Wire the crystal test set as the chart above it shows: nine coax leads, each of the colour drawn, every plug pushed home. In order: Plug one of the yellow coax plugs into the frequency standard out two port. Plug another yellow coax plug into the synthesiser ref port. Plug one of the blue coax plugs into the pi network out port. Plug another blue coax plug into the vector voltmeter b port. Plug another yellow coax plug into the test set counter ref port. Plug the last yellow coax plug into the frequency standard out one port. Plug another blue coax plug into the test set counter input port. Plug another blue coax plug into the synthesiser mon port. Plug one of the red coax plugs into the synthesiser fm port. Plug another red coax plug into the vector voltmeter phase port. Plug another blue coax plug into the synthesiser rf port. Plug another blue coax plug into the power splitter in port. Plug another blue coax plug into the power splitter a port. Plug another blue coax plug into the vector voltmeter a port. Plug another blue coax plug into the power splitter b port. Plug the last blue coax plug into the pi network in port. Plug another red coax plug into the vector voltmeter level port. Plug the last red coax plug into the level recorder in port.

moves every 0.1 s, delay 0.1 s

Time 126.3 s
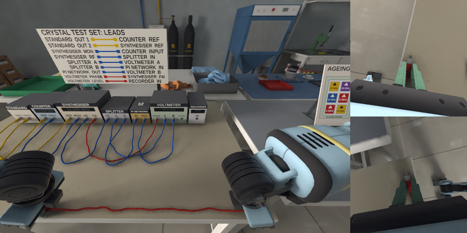C536 R558607280542591498497500400013e608533282 L403607283458591500499500600013e360545247 E500537

R500480502500497501500e502484496 L501477501500503500500e498490498
R499462500500495500500e502477493 L501463500500505501500
R498450500500494500500e503471490 L502453500500506501500
R499447503500492500500e503469487 L505449503499507500500
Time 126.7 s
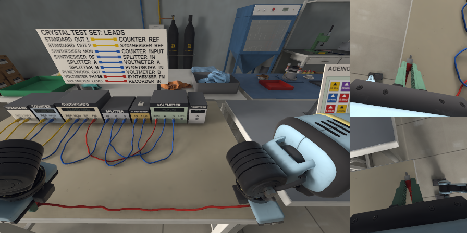C536 R558596281542591502503500400013e608527280 L403595284457590502505500600013e359542246 E500537

R500448508500491499500 L509450508499509500500
R501455518500489499500 L518457518500511501500e512478522
R503465528500487500500 L527466528500513501500e519471531
R505473535500486500500 L533473535500515500500e526466533
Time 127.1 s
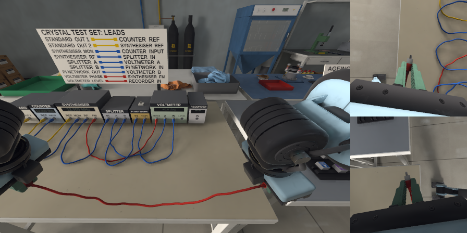C536 R558575286541591508518500402013e611515275 L409574289458590508519500598013e362533251 E500537

R505479538500485499500 L535479537500515500500e528468531
R505483539500485499500 L535484537500515500500e529476530
R505486539501485500500 L536487539500515500500
R505488540501486500500 L537489540500514499500
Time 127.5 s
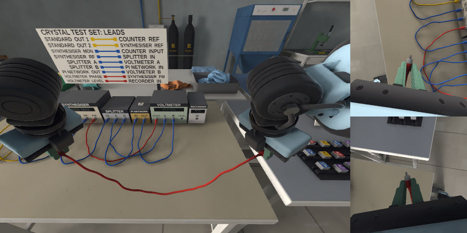C536 R560565303539591516539500408013e612513272 L425565305461590517541501591013e374520264 E500537

R506489540500486500500 L537489539501514499500
R506489540500485500500 L537489539501515500500
R505489539501485500500e499499501 L537490539501515500500e533491521
R505489540501486500500e497499502 L537490539500514500500
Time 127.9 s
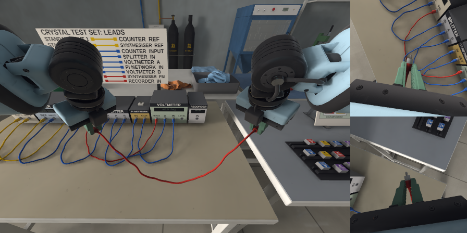C536 R563560320534591524558500418013e613514272 L441560322466591525560501580013e388516276 E500537

R505489540501486500500e496499503 L536489539501514500500
R505490540500485500500 L536490540501515499500
R505489539500485499500 L537490540500515499500
R505489539501486500500 L536490539500514500500
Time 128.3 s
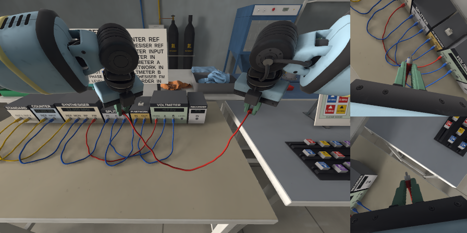C536 R566556338528591531574500433013e611514274 L457556339472591531576501565013e403514285 E500537

R505490538501487500500 L534490537501514500500
R504492530501489500500 L528492530501511500500
R502494521501492500500 L520494522501508500500
R501496511500496500500 L510496511
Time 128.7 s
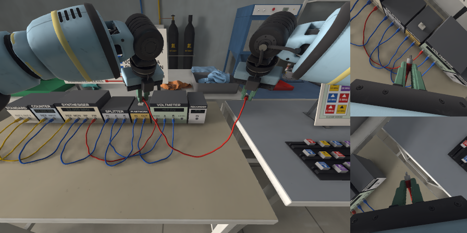C536 R568552352522591536585500447013e607515277 L471552353478591536586501551013e419514290 E500537

L502499503
hold
L499500500
hold
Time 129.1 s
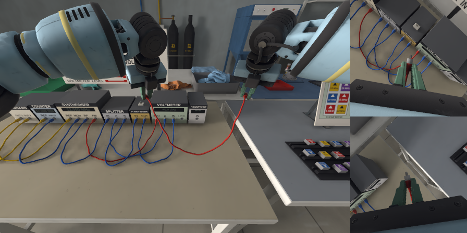C536 R568551354521591536586500449013e606515278 L472551355479591537587500549013e422514291 E500537

hold
L500500500
R500500500
hold
R499501501500499500500 L501500500500501499500
